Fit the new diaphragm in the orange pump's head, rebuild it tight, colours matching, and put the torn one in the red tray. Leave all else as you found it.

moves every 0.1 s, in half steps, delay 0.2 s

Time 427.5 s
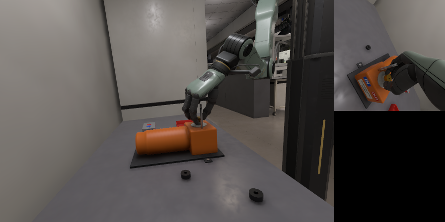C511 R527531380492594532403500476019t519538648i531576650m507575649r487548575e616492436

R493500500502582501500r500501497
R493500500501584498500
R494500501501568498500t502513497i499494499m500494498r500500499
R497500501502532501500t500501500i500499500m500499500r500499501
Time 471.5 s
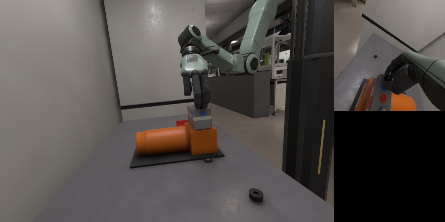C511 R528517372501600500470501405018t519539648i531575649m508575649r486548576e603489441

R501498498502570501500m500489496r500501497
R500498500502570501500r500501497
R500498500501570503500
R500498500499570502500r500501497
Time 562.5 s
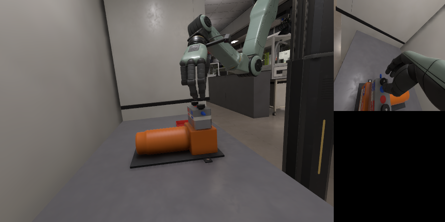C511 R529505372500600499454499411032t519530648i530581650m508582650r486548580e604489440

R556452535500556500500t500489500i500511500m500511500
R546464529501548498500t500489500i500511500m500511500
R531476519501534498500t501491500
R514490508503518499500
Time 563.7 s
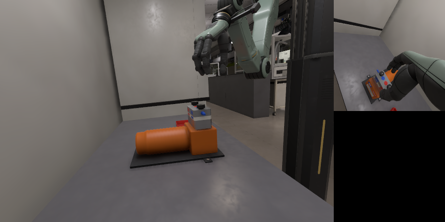C511 R542491381500600500417500445070t520511648i530600650m508600650r486548580e614492441

hold
hold
hold
hold
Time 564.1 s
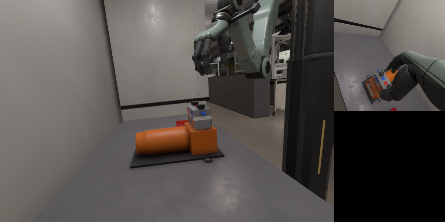C511 R542491381500600500417500445070t520511648i530600650m508600650r486548580e614492441

done
